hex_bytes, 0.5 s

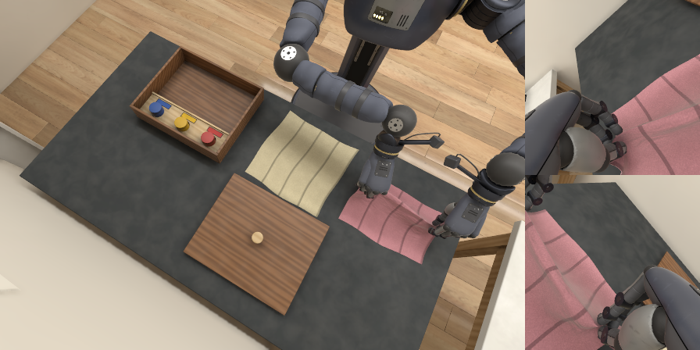R 307 795 230, -1 100 0, -21 -1 -98, 0, tips 15 33 124, 23 44 124, 6 46 125, -10 43 56, -22 42 51. L 478 796 129, 1 100 -2, 46 1 89, 0, tips 19 -43 124, 23 -66 124, 6 -49 127, -10 -43 56, -22 -42 51. Base. Camera 870, 1 95 32, 100 -1 0

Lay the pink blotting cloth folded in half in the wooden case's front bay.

7CB7FE42880180081BFFF8008008008008008008008008008008008008008008008127F142580080284EFE7800800800800800800800800800800800800800800800800800800
